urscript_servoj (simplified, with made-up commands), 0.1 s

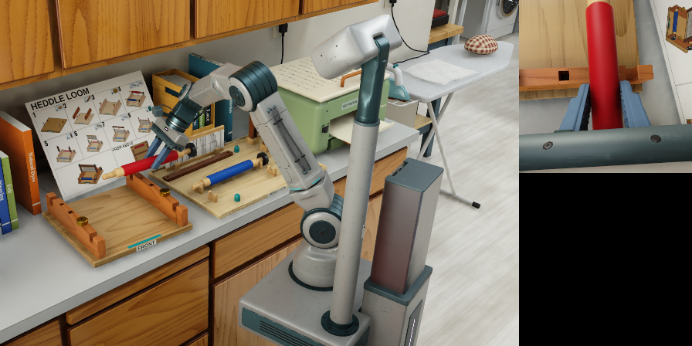R joints -21 29 -42 100 61 63 54, 621 14 123, 32 47 -82, 94 -27 21, 31. Torso joints 496. Base. Camera -546 1293 1017, 47 -75 -47, -83 -55 5
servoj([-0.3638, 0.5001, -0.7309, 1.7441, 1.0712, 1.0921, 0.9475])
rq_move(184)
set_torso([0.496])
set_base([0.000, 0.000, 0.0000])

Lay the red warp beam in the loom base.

servoj([-0.3843, 0.5234, -0.7168, 1.7079, 1.0794, 1.0792, 0.9875])
rq_move(255)
set_base([0.000, 0.000, 0.0001])
